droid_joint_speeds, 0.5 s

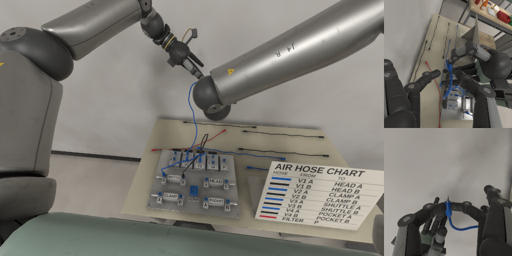R joints 129 5 -121 119 -75 -49 41, 640 -19 1262, 96 6 -26, -27 25 -93, 6, tips 0 -12 129, 23 77 145, 0 12 131, -23 77 146. L joints 108 25 -91 62 -71 52 154, 643 21 1291, -12 -74 -67, -96 -7 26, 29, tips 0 24 145, 23 -102 129, 0 -23 147, -23 -103 129. Torso joints 830. Base. Head 6 49. Camera 142 4 1552, 64 7 -76, 10 -99 0

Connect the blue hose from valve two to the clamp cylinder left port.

[-0.01, 0.01, -0.01, -0.02, 0.04, -0.01, -0.05, 1.00, 0.000, 0.000, 0.000, 0.000, 0.000, 0.000, 0.000, 0.000, 0.000, 0.000, 0.000, 0.000, 0.00, -0.03, -0.03, -0.05, 0.00, 0.03, -0.02, 0.77, 0.000, 0.000, 0.000, 0.000, 0.000, 0.000, 0.000, 0.000, 0.000, 0.000, 0.000, 0.000, 0.000, -0.207, 0.120, -0.005, 0.00, 0.00]
